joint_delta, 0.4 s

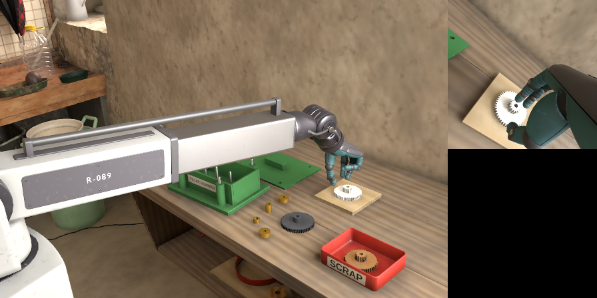R joints 21 84 275 7 -48 -11, 864 -271 76, 0 1 -100, 98 -22 0, 32, tips 15 23 121, 24 70 123, 6 70 122, -8 31 77, -18 32 69. Torso joints 659. Base. Camera -258 -791 743, 70 57 -42, 60 -79 -7

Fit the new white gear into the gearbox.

R484487524368520710502t500501500i500503500m500503500r500500501l500500501
